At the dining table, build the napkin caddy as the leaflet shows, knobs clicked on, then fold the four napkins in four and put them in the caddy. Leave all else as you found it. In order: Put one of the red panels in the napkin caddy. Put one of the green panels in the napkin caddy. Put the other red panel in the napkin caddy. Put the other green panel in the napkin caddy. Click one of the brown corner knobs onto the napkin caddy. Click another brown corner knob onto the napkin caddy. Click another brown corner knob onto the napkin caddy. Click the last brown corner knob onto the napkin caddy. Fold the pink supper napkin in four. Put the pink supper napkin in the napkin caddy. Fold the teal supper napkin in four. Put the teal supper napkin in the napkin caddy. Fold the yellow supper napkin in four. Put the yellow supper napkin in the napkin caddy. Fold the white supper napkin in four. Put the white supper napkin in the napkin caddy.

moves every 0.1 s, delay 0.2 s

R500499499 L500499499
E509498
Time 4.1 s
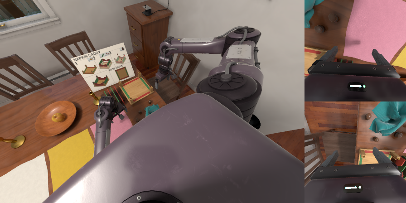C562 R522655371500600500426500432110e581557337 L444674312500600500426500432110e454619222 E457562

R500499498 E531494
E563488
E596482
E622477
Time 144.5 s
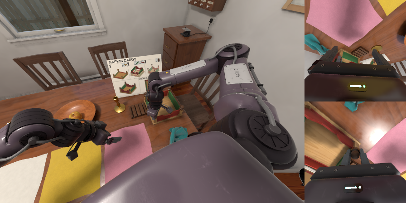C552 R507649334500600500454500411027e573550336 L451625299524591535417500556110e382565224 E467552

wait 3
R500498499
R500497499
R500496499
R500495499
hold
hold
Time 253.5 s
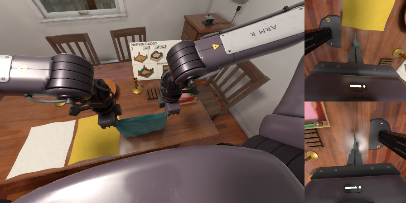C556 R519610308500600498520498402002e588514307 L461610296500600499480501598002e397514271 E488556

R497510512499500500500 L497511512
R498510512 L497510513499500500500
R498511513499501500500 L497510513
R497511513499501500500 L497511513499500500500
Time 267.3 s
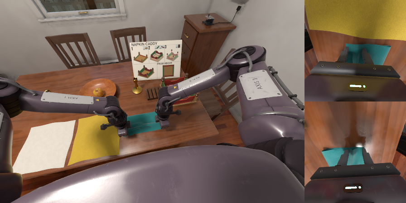C556 R518665314500600500520500402042e577551320 L460665302500600500480500598042e403551286 E488556

R497491501500500500503 L502490501500500500503
R494491502 L504490504
R490492502500500500505 L506491507500500500505
R486495504 L508494509
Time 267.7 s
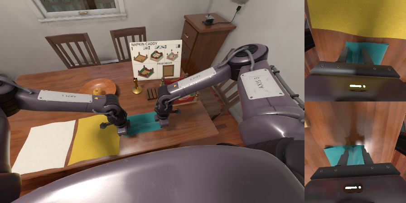C556 R516662315500600500520500402042e576550320 L461662304500600500480501598045e403549286 E488556

R484498506 L509498511
R483499506 L510500512
R483500505500500500503 L510500512501500500503
R486503504 L508503510
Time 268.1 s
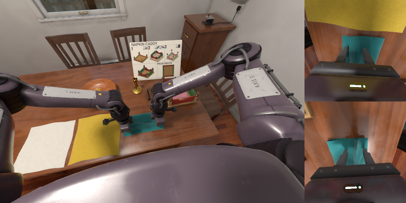C556 R509660318500600500520500402047e571550322 L465660309500600499480501598047e407549289 E488556

R490506503 L506506507
R494508502 L504507504
R497508501 L502507502500500500500
R499506500 L501506501
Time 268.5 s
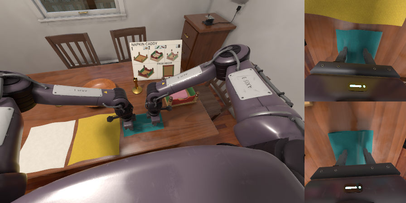C556 R504663319500600500520500402050e566552322 L468663312500600500480500598050e410551291 E488556

R499503500 L501504500
hold
hold
hold
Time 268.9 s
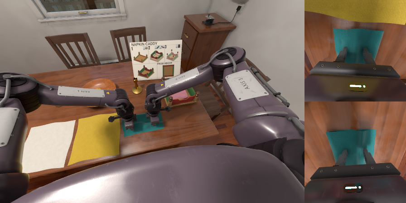C556 R504665320500600500520500402050e565554322 L468665313500600500480500598050e411553291 E488556

hold
hold
L500499500
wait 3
R500500499
L500500499
R500501499 L500501499
R500501499 L500501499
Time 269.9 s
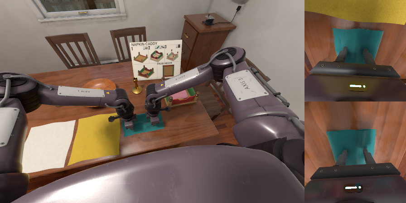C556 R504665320500600500520500402050e565554322 L468665313500600500480500598050e411553291 E488556

R500501499 L500501499
R500501499 L500501499
L500501499
L500501499
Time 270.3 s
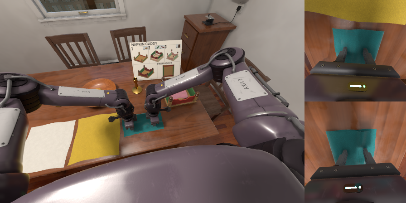C556 R504666320500600500520500402050e565554322 L468666313500600500480500598050e411553291 E488556

hold
R500501499
R501500499500500500504 L500501499500500500505
R501498498 L500501497
R501498497500500500508 L500501496500500500511
R500499497 L501501496
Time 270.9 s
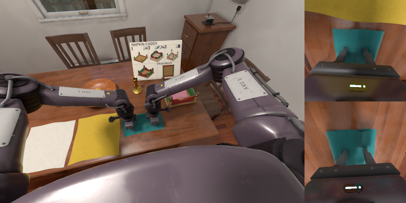C556 R504666320500600500520500402050e565554322 L468666313500600500480500598050e411553291 E488556

R500499497501500500504 L501501495500500500516
R500499497 L501501494
R501500497500500500504 L500501494500500500506
R501500497 L500501495
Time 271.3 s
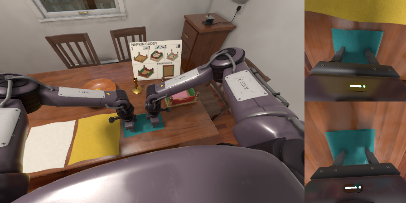C556 R504665319500600500520500402063e565554322 L468666312501600500480500598066e411553291 E488556

R501500497
L500501497
hold
hold
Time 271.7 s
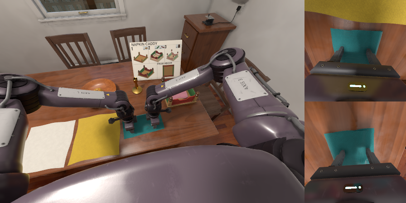C556 R504666318500600500520500402067e565554322 L468666311501600500480500598071e411553291 E488556

hold
R500496499500498500500 L500497498
R499491499500496500500 L499492498
R498484500500493500500 L498485499
R498480500501490500503 L496479499
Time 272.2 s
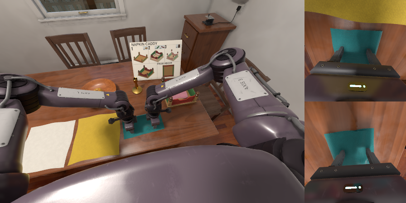C556 R504665318500600500522500402067e565553322 L468665310501600500480500598071e410553291 E488556

R496481501501488500500 L492479498
R494485502500486500506 L489482498500500500497
R493490503500484500500 L487486498
R494494503500484500503 L486490499500500500496
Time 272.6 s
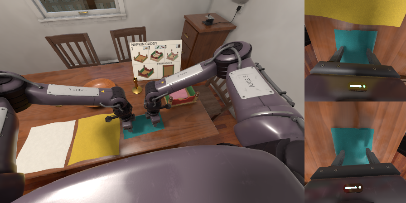C556 R503657318500600500537500407070e565548322 L466657310501600500480500598071e406548288 E488556

R494497502500484500500e490492500 L485493499
R494497502500484500504e490493500 L484494499e489492492
R494497502500484500500e492496500 L483494499
R493498503500484500504e492496501 L483494499500500500496
